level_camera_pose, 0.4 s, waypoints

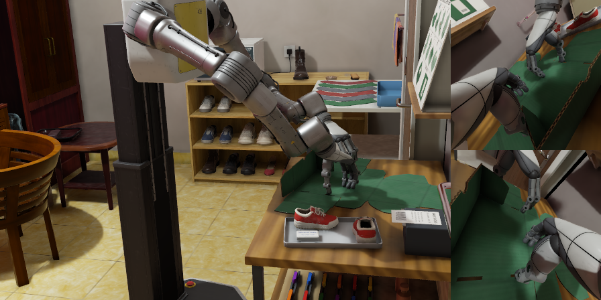R 318 655 1646, 1 100 0, 82 -1 57, 63, tips 12 11 134, 25 90 135, 7 90 135, -11 92 131. L 347 630 1792, 9 98 -15, -58 18 80, 71, tips 11 -7 133, 25 -94 136, 6 -93 135, -11 -94 131. Base. Camera 673, -2 30 95, 100 5 0
R580664661501600500582499557063t500500500i500500500m500500500r500500500 L587657698509598485442518580071t500500500i500500500m500500500r500500500 B500500500

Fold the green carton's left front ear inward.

R579668661502600501582498557064t500502501i500498500m500506502 L575662692502600497429503571067t500496501
